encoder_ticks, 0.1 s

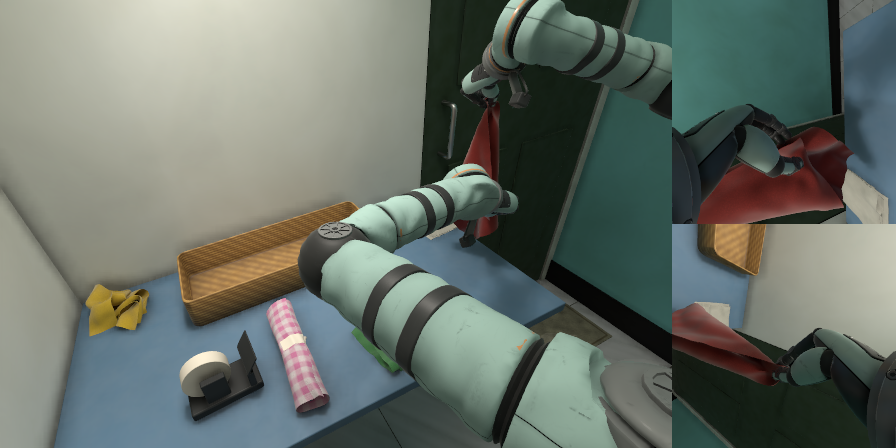R joints 107 39 -57 87 100 -141 66, 598 -114 1160, 22 -72 -66, 90 41 -14, 0, tips 12 37 104, 17 43 106, 3 37 104. L joints 91 39 -76 99 73 -32 -27, 540 -100 951, 68 -30 -67, 37 93 -4, 29, tips 13 -18 104, 18 -60 106, 3 -60 105. Torso joints 197. Base. Camera 86 427 1370, 77 -31 -56, -42 -91 -8
3269,2487,1403,3039,3189,444,2794,0,12,37,104,17,43,106,3,37,104,3080,2491,1180,3179,2883,1685,1736,29,13,-18,104,18,-60,106,3,-60,105,197,0,0,2048

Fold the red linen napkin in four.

3269,2487,1403,3039,3189,444,2794,0,15,58,94,16,26,98,4,32,101,3079,2492,1180,3179,2883,1685,1736,19,12,-23,104,18,-53,106,3,-56,105,197,0,0,2048
